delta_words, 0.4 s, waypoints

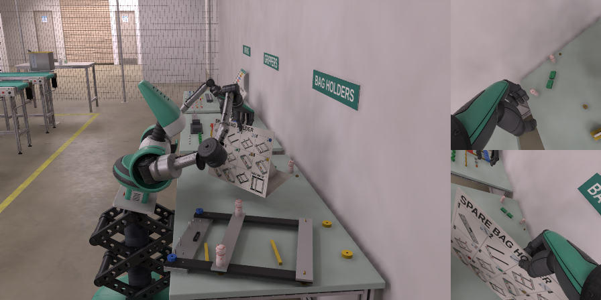R 78 465 1848, 0 100 0, 63 0 78, 0, tips 16 38 124, 22 51 126, 2 48 123, -12 46 121, -27 48 109. L 15 514 2368, -1 100 1, -100 -1 -8, 44, tips 15 -18 125, 21 -76 125, 4 -76 125, -13 -77 121, -28 -78 110. Base. Camera 821, 0 30 95, 100 0 0

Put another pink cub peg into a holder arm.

R left 1 down 26 away 1 cw 13t500535481i496476487m503491495r501497498l500501500 L right 0 close 1t500501500i500500500m500501500r500500500l500500500 B500500500
